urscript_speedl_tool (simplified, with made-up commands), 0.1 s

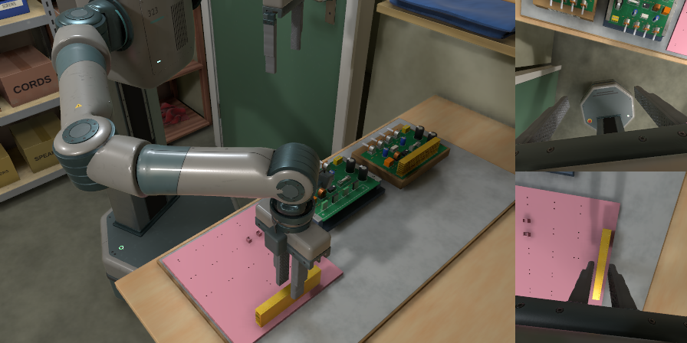R 42 679 504, 0 100 0, 64 0 -76, 28. L 52 488 1033, 0 100 0, -47 0 -88, 128. Base. Camera 753, -2 64 77, 100 2 0

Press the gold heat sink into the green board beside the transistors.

right: speedl(in_tool([-0.002, 0.001, 0.036, 0.00, 0.00, 0.00]), a=5)
right: rq_move(200)
left: speedl(in_tool([0.000, 0.000, 0.000, 0.00, 0.00, 0.00]), a=5)
left: rq_move(0)
set_base([0.000, 0.000, 0.00])
